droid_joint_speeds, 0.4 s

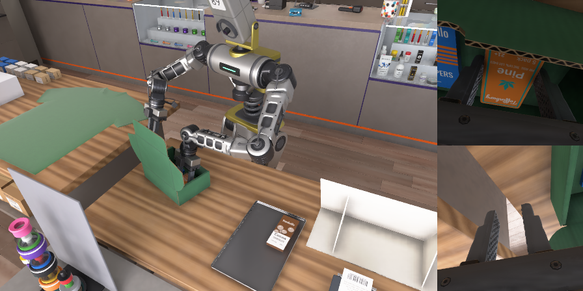R joints 42 48 -49 128 49 -100 59, 407 -196 139, 34 -1 -94, -1 100 -1, 27. L joints 57 24 -82 101 45 -85 75, 432 49 29, 26 0 -97, 1 100 0, 57. Torso joints 441. Base. Camera 965 883 892, -53 -61 -58, -73 68 -4

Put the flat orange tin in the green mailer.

[0.00, 0.00, 0.00, 0.00, 0.00, 0.00, 0.00, 0.75, 0.00, 0.00, -0.04, -0.03, -0.01, 0.04, 0.01, 0.53, 0.000, 0.000, 0.000, 0.000]
